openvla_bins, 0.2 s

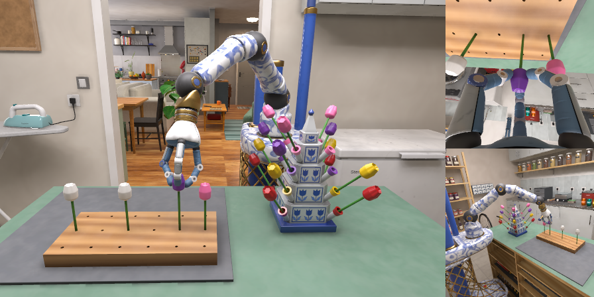R -108 80 689, -8 98 -20, 89 -2 -46, 27, tips 0 -21 146, 18 10 146, -19 11 146. Base. Camera 452, 1 -96 -28

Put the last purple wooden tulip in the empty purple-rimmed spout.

131 106 120 127 127 127 22 128 128 128 128 128 128 128 128 128 128 128 128
